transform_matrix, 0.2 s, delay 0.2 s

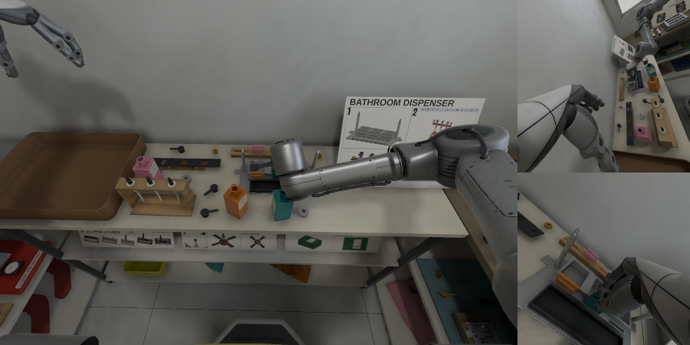R 626 -55 60, 7 -7 -99, 100 3 7, 0, tips 17 43 134, 26 59 135, 7 58 135, -11 47 60. L 602 466 420, 0 -1 -100, -50 87 0, 104, tips 9 10 133, 25 -112 135, 6 -113 135, -11 -113 131. Base. Head 1 51. Camera 132 3 651, 63 1 -78, 2 -100 0
right matrix: -0.027 0.997 0.074 0.626 0.997 0.032 -0.072 -0.055 -0.074 0.072 -0.995 0.060; gripper: 0.000; thumb: 0.017 0.043 0.134; index: 0.026 0.059 0.135; middle: 0.007 0.058 0.135; ring: -0.011 0.047 0.060
left matrix: -0.868 -0.496 -0.002 0.602 -0.496 0.868 -0.005 0.466 0.005 -0.004 -1.000 0.420; gripper: 0.104; thumb: 0.009 0.010 0.133; index: 0.025 -0.112 0.135; middle: 0.006 -0.113 0.135; ring: -0.011 -0.113 0.131
base: 0.000 0.000 0.000
head: 0.019 0.885

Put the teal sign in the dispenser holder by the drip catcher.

right matrix: -0.027 0.997 0.074 0.626 0.997 0.032 -0.072 -0.054 -0.074 0.072 -0.995 0.054; thumb: 0.017 0.059 0.128; index: 0.024 0.050 0.132; middle: 0.006 0.051 0.131; ring: -0.012 0.047 0.060
left matrix: -0.868 -0.496 -0.002 0.602 -0.496 0.868 -0.005 0.466 0.004 -0.003 -1.000 0.420
